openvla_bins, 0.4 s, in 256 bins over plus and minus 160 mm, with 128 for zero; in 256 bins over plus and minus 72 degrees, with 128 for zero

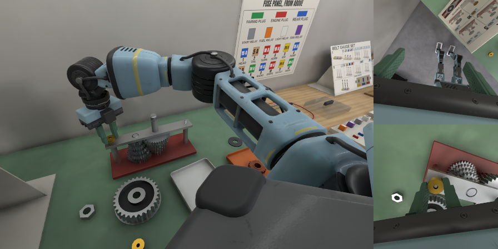R -248 41 560, 0 81 59, 59 -48 65, 27. L -414 139 -31, 0 81 58, 59 -47 65, 110. Base. Head -54 36. Camera 493, 0 -81 -58

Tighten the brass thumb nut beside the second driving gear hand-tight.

128 128 128 128 169 159 0 128 128 128 128 128 128 255 128 128 128 128 128
